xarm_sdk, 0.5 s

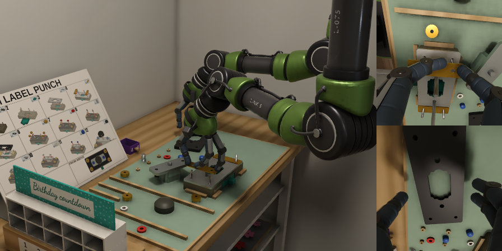R 602 -223 57, 0 0 -100, -97 -24 0, 93, tips 0 -56 146, 12 55 147, -12 55 147. L 417 73 95, 0 0 -100, 100 -1 0, 40, tips 0 35 145, 12 2 142, -12 -47 147. Base. Camera -110 1019 630, 48 -80 -37, -85 -52 2
right.set_servo_cartesian([602.0, -222.9, 57.3, -179.8, 0.0, -76.4])
right.set_gripper_position(628)
right.move_thumb(0.0, -55.6, 145.7)
right.move_index(11.5, 54.7, 146.6)
right.move_middle(-11.5, 54.5, 146.8)
left.set_servo_cartesian([417.2, 73.2, 94.7, -180.0, 0.3, 89.4])
left.set_gripper_position(270)
left.move_thumb(0.0, 34.8, 144.9)
left.move_index(11.5, 1.9, 141.9)
left.move_middle(-11.5, -46.6, 147.0)
base.move(0.0, 0.0, 0.0)

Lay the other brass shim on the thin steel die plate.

right.set_servo_cartesian([601.7, -222.9, 57.4, -179.8, 0.0, -76.4])
right.set_gripper_position(632)
right.move_thumb(0.0, -55.9, 145.6)
right.move_index(11.5, 55.1, 146.5)
right.move_middle(-11.5, 54.9, 146.8)
left.set_servo_cartesian([420.8, 73.5, 87.0, -179.3, -0.2, 88.9])
left.set_gripper_position(172)
left.move_thumb(0.0, 22.5, 142.6)
left.move_index(11.5, 2.8, 141.5)
left.move_middle(-11.5, -29.2, 145.5)
base.move(-0.1, 0.0, 0.0)
